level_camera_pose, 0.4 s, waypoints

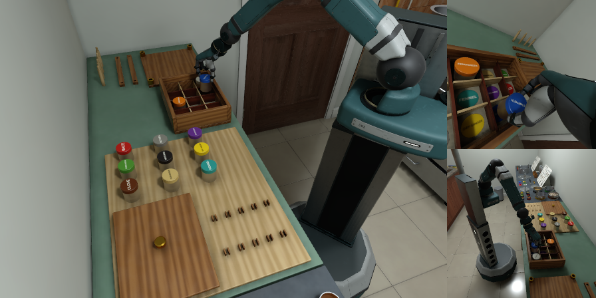R -71 647 1104, 0 100 0, -80 1 60, 30, tips 15 15 125, 15 77 125, 6 44 67. Base. Camera 767, 0 70 72, 100 -1 0
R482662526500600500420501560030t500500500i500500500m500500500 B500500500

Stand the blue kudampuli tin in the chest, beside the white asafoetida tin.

R483673526500600500420500560015t500506499i500494499
